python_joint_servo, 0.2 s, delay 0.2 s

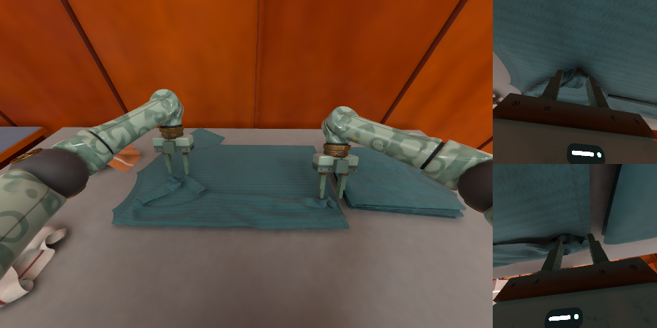R joints 94 38 -86 75 157 -141 95, 511 -256 797, -53 1 -85, -2 -100 -1, 45. L joints 93 24 -74 54 139 -141 85, 603 232 803, -36 0 -93, 0 -100 0, 45. Torso joints 185. Base. Head 0 45. Camera 220 0 1219, 71 0 -71, 0 -100 0
right.servo_j([1.633, 0.660, -1.494, 1.314, 2.732, -2.453, 1.662])
right.gripper.move(0.045)
left.servo_j([1.615, 0.414, -1.289, 0.935, 2.420, -2.465, 1.475])
left.gripper.move(0.045)
torso.move(0.185)
base.move(0.000, 0.000, 0.000)
head.move(0.002, 0.787)

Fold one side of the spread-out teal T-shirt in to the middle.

right.servo_j([1.640, 0.691, -1.429, 1.388, 2.623, -2.400, 1.653])
left.servo_j([1.621, 0.457, -1.249, 1.040, 2.328, -2.401, 1.472])
